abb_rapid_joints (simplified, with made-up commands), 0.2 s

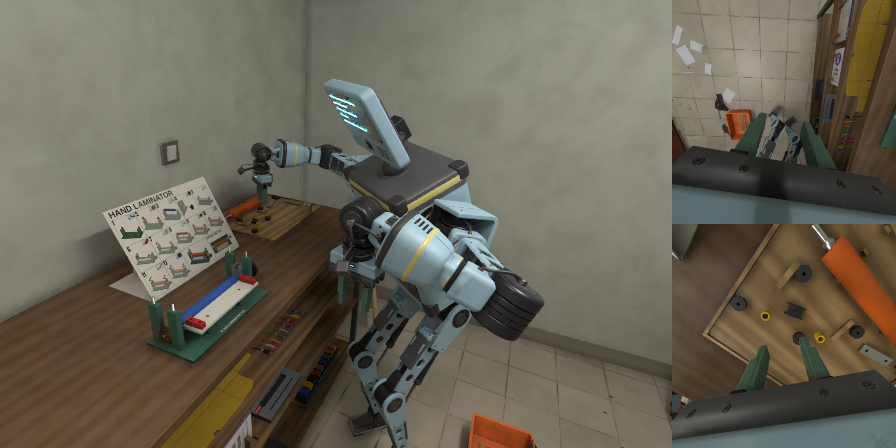R joints 114 94 -82 98 -89 96 -4, 375 -594 123, 0 0 -100, 15 -99 0, 42. L joints 126 71 -76 123 107 -108 -94, 380 338 221, 0 0 -100, 51 -86 0, 48. Torso joints 419. Base. Camera 710 954 719, -37 -83 -41, -92 39 5
T_ROB_R: MoveAbsJ [113.7,93.9,-81.9,98.1,-89.1,96.2,-4.4], v10, fine, tool0;
T_ROB_R: g_MoveTo 42.5;
T_ROB_L: MoveAbsJ [126.1,71.4,-75.8,123.2,106.9,-108.2,-94.5], v10, fine, tool0;
T_ROB_L: g_MoveTo 48.2;
Set_torso [419.3];
Set_base [0.0,0.0,0.0];

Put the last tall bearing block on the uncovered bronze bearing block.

T_ROB_R: MoveAbsJ [115.3,102.9,-84.7,100.8,-89.1,95.2,3.8], v400, fine, tool0;
T_ROB_L: MoveAbsJ [126.4,71.3,-75.5,123.1,107.1,-108.5,-94.4], v10, fine, tool0;
Set_torso [417.5];
Set_base [0.1,0.0,0.0];
